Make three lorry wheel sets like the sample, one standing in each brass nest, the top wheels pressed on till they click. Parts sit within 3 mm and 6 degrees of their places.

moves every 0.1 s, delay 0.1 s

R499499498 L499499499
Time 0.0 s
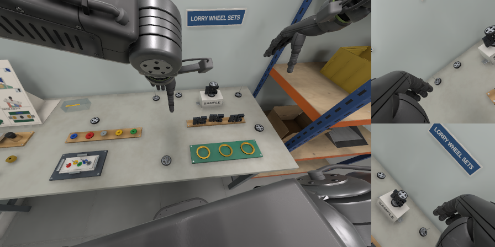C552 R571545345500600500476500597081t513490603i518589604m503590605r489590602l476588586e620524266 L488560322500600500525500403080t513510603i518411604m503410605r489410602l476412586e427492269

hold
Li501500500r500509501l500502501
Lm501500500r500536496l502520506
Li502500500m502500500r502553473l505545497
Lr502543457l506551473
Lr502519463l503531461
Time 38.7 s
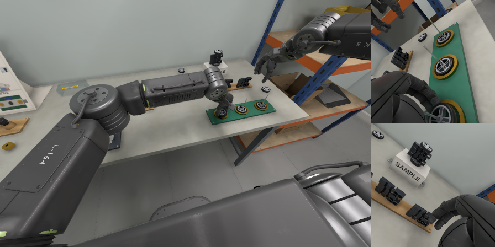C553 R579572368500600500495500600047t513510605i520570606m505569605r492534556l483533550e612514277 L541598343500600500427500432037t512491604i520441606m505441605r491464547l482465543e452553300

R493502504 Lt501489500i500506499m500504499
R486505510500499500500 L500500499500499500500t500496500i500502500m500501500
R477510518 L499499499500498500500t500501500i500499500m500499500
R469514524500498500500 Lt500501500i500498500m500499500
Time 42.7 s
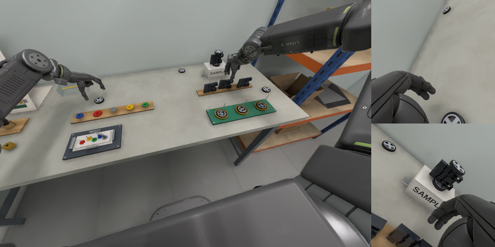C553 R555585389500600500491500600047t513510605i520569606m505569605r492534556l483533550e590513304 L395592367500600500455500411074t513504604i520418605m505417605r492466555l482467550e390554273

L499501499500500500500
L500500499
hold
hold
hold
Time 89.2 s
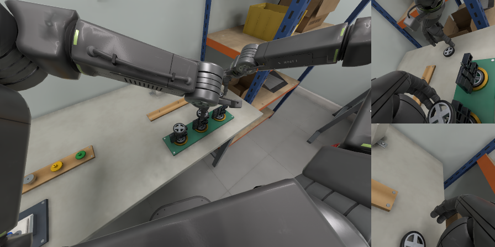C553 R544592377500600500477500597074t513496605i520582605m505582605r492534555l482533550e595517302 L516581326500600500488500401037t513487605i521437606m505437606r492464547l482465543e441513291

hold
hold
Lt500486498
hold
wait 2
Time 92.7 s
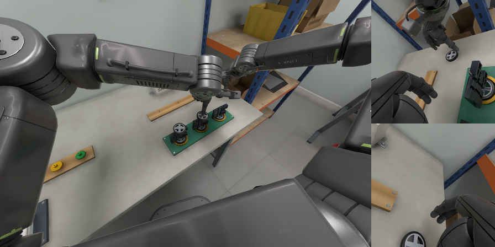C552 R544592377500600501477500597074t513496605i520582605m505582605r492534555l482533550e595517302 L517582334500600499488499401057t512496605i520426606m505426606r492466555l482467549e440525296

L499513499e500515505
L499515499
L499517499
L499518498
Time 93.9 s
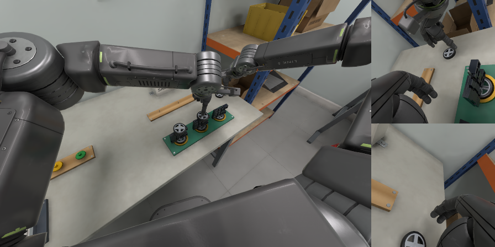C553 R544593377500600500477500597074t513496605i520582605m505582605r492534555l482533550e595517302 L518582334500600495488495401057t512496605i520426606m505426606r492466555l482467550e440528297

hold
R499500499 L499495497505500500500t503497500
L498491495507500500500
L498488490507500500500t502497500e498485495
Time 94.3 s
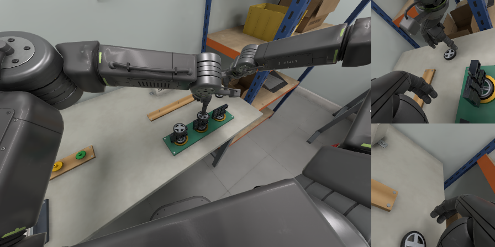C553 R544593377500600500477500597074t513496605i520582605m505582605r492534555l482533550e595517302 L518581334500600498488498401054t514493605i520426606m505426606r492466555l482467550e440527296

L497489485t499500500e499482494
L497493480t498502500e500478492
L497499477e501477491
L497505480e503481492
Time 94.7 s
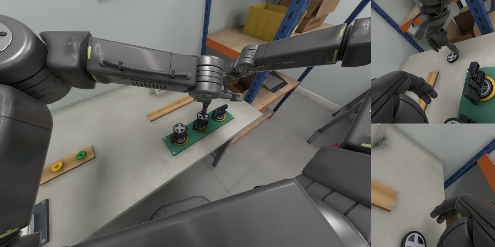C553 R544593377500600500477500597074t513496605i520582605m505582605r492534555l482533550e595517302 L517579329500600502488502401055t513494605i520426606m505426606r492466555l482467550e439521294

L498508485e504487495
L498508491e504493497
Le503497499
hold
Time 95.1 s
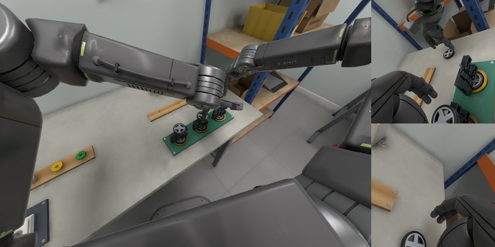C553 R544593377500600500477500597074t513496605i520582605m505582605r492534555l482533550e595518302 L516582325500600502488502401055t513494605i520426606m505426606r492466555l482467550e440517293

hold
hold
L500504499t500499500i500502500m500503500e500507503
L500508499t500497500i500504500m500505500e500513506
L500508499m500505500e499516507
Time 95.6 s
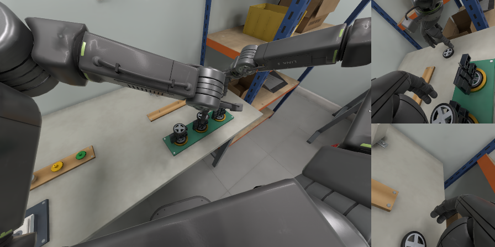C553 R544593377500600500477500597074t513496605i520582605m505582605r492534555l482533550e595518302 L516582325500600502488502401054t513494605i520427606m505428606r492466555l482467550e440518293

Lt500497500i500504500m500505500e498515506
Lt500497500i500504500m500506500
L499501499t500497500i500504500m500506500
Lt500496500i500505500m500506500
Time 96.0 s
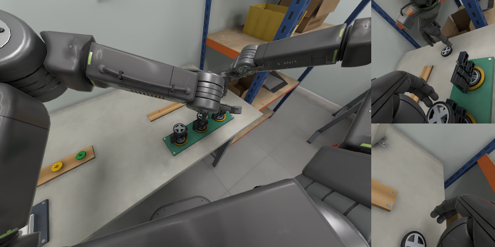C553 R544593377500600500477500597074t513496605i520582605m505582605r492534555l482533550e595517302 L517584325500600502488502401044t513490605i520432606m505435606r492466555l482467550e439522295

L499499499500499500500i500505500m500506500
L499497498500496500500t500501500i500506500m500501500
L500495498500493500500i500506500m500500499
L500495498501493500500t500499500i500501500m500503499
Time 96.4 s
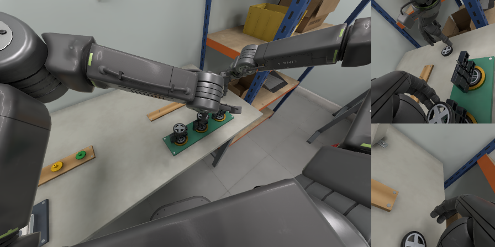C553 R544593377500600500477500597074t513496605i520582605m505582605r492534555l482533550e595517302 L516584325500600502490502401040t513491605i520438606m505438606r492466555l482467550e440522295

Lt500492499i500501499m500505499r500500499
Lt500488499i500502499m500506499r500500497l501500498
Li500503499
Li499505499m500506498
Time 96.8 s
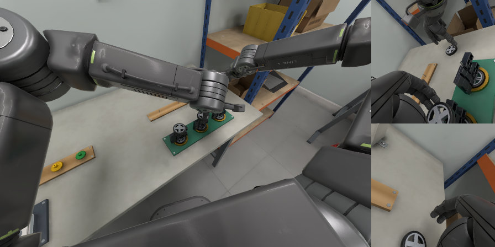C553 R544593377500600500477500597074t513496605i520582605m505582605r492534555l482533550e595517302 L517583325500600503495503400038t513490605i520438605m505439606r492466554l482467549e441521294

Lr500500498l501500498
R500500499t500502500i500497500m500497500 L499500499t500493500i500503500m500505499
R499505499t500504500i500494500m500495500 L499502499500502500500t500497500i500501500m500501500r500500499l500499500
R499510500m500495500 L499503499500504500500t500501500i500499500m500499500r500500501l500500501
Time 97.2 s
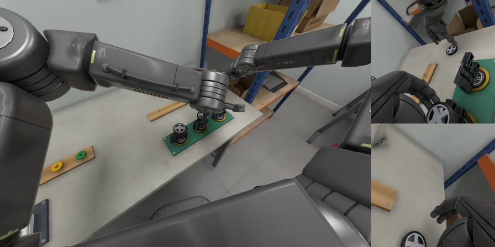C553 R544593377500600500477500597071t513497605i520580605m505581605r492534555l482533550e595518302 L517583325500600503495503400038t513490605i520439605m506439606r492466551l483467547e441521295

R499516500t500503499i500494500m500495500 L499503499i500498500m500498500
R499519500t500503500i500494500m500495500 Lt500502500i500498500m500498500
R500519499t500504500i500494500m500495500 Lt500502500i500497500m500497500
R500516499t500505500i500494500m500495500 Lt500505500i500493500m500493500r500500501l500500501
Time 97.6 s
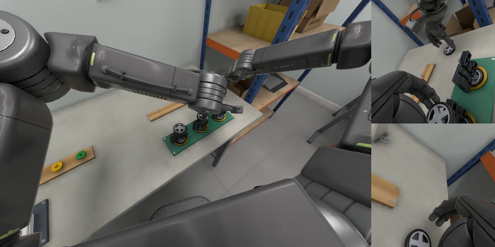C553 R544598377500600500477500597059t513501605i520572605m505574605r492534555l482533550e594520304 L516584325500600502492502400042t513492605i520437605m506437606r492466553l483467548e440522295

R500512499i500495500m500495500 Lt500509500i500487500m500487500r500500502
R499508499t500504500i500495500m500495500 Lm500488500l500500501
Rt500504500i500495500m500495500 Lt500503500i500493500l500500501
Rt500505500i500495500m500495500 Lr500500501l500500501
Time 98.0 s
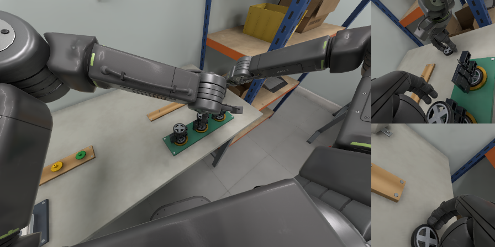C553 R544602377500600500477500597048t513506605i520566605m505568605r492534555l482533550e594521306 L516584325500600502491502400064t513500605i520424605m506424606r492466554l482467549e440522295

Rt500504500i500495500m500495500
Rt500505500i500495500m500495500
Ri500495500m500495500
Rt500500499i499500500m500495500
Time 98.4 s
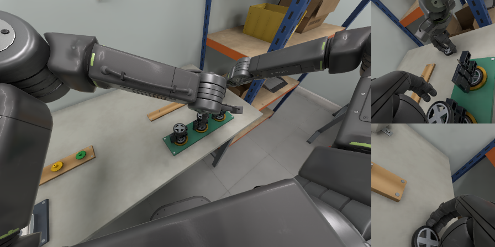C552 R544602377500600501477499597040t513510605i520562605m505563605r492534555l482533550e594521306 L516584325500600502492502400064t513499605i520423606m506422606r492466555l482467550e440522295

Rt500508499i499496499m500497499
Rt501523496i499490498m500492497r500500498l500500498
Rt503535491i498484496m500486495
Rt503536489i498482495m500484494r500500497
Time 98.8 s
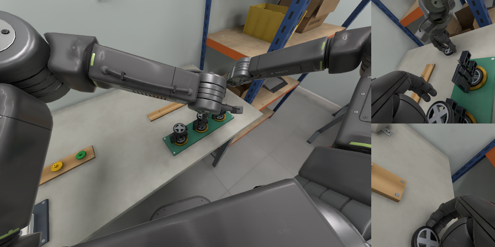C553 R544602377500600501477499597037t513512604i520561605m505561605r492534554l482533549e594521306 L516584325500600502492502400064t513499605i520423606m506422606r492466555l482467550e440522295

Rt503536488i498480494m500482493l501500498
Rr500500498
R500499498t503532490i498482495m500484494r500500498l501500498 L499498499
R499493494500499500500t502527493i497485496m499486495r500500498l500500498 L499490500
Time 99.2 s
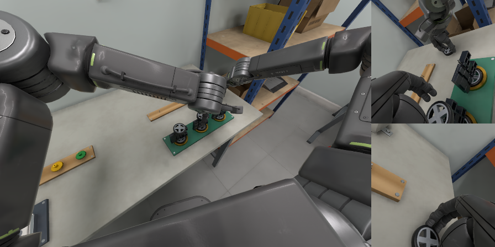C552 R544602377500600501477500597036t512513604i521560605m505561605r492534552l483533547e594521306 L516584325500600502491502400064t513499605i520423606m506422606r492466555l482467550e440522295

R498484489500497500500t502523495i497487497m499488496r500500498 L497482500e498485493
R496473480500495500500t502520496i498488497m500490497r500500498l500500498 L489474504e493473487
R494466470500492500500t502518497i499489498r500501498l500501498 L479472509e485466481
R492462460500490500500t502517497m500491498 L465476516499501500500e473474482
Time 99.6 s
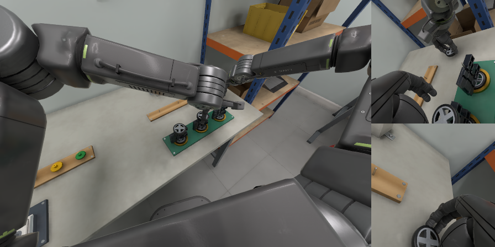C553 R544597373500600501474500597036t512512604i521561605m505561605r492533549l482533544e597518301 L515579326500600502491502400064t513499605i520423606m506422606r492466555l482467550e438515291

R490462452500488500500t502516498i498491498m500492498 L454484523e462488485
R488464446499486500500r499501499l500501500 L446490527499502500500e455500488
R487468443499485500500t501516498i498492498m500493498 L444494528e454507489
R488474444499485500500 L447496526e459508489
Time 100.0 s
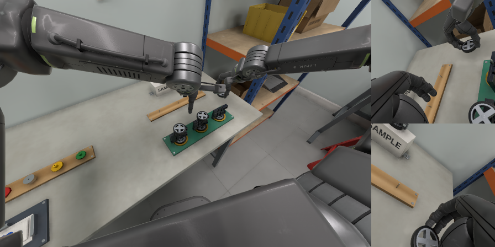C553 R541586359500600501462499592037t513511605i520560605m505561605r492535548l482534543e605516291 L501574334500600501490501401064t513499605i520423606m506422606r492466555l482467550e426513287

R490481449499486500500t501515498r500501499l500501499 L453497523500501500500e464513492
R492489457499489499500 L462497519e471514494
R493497466499491499500i499493499m500494499 L470497515
R495502477 L479498510
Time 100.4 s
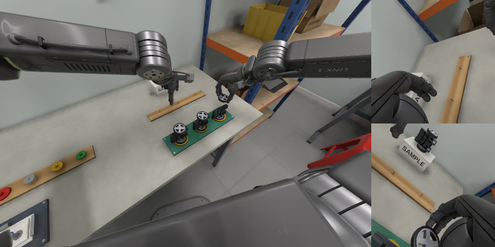C552 R538580344500600501449499586037t513511605i520560605m505561605r492536547l482535542e611518284 L487573341500600501489501401064t513499605i520423606m506422606r492466555l482467550e415517285

R497504485500496500500m500494498 L486499506
R498503491
L496499501
hold
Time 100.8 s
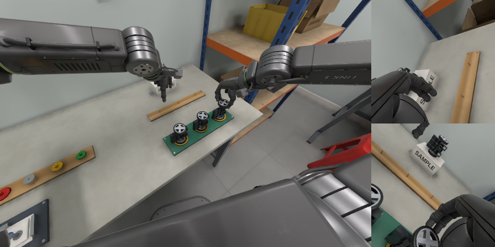C552 R537581340500600501446500584037t513511605i520560606m505561605r492536547l482536542e613520282 L483573344500600501489501401064t513499605i520423606m506422606r492466555l482467550e413517284

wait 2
R500499499
hold
R499500500
R498501501
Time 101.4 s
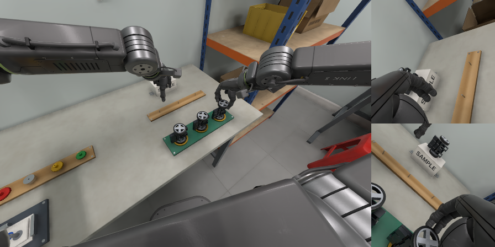C552 R537582339500600501445500584037t513511605i520560606m505561605r492536547l482536542e613520282 L483572344500600501489501401064t513499605i520423606m506422606r492466555l482467550e413517284

R498503501
R498504500
R499505499
R499504499
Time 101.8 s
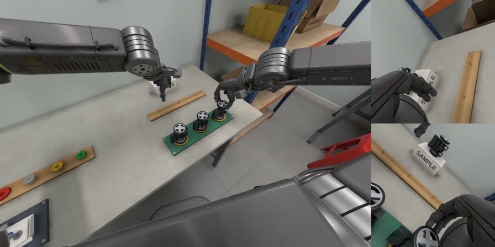C553 R536583340500600501445500584037t513511605i520560606m505561605r492536547l482536542e612519283 L483572344500600501489501401064t513499605i520423606m506422606r492466555l482467550e413517284

R500503499
hold
hold
hold
R499500499500499500500t500507499i500496499m500497499
